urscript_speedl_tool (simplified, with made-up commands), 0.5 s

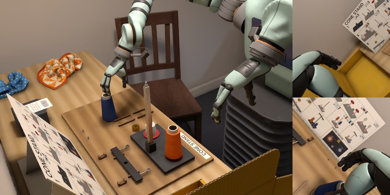R -147 582 973, 1 100 -1, -81 0 -59, 56, tips 13 5 104, 21 74 105, 6 74 106. L 161 388 538, 0 100 0, 89 0 46, 81, tips 13 10 103, 18 -89 104, 3 -90 105. Base. Camera 747, -3 54 84, 100 6 0

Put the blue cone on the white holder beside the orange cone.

right: speedl(in_tool([-0.088, 0.040, 0.013, -0.01, -0.01, 0.12]), a=5)
right: rq_move(75)
right: set_thumb([0.000, 0.000, 0.000])
right: set_index([0.000, 0.000, 0.000])
right: set_middle([0.000, 0.000, 0.000])
left: speedl(in_tool([0.001, 0.000, 0.000, 0.00, 0.00, 0.00]), a=5)
left: rq_move(0)
left: set_thumb([0.000, 0.000, 0.000])
left: set_index([0.000, 0.000, 0.000])
left: set_middle([0.000, 0.000, 0.000])
set_base([0.000, 0.000, 0.000])
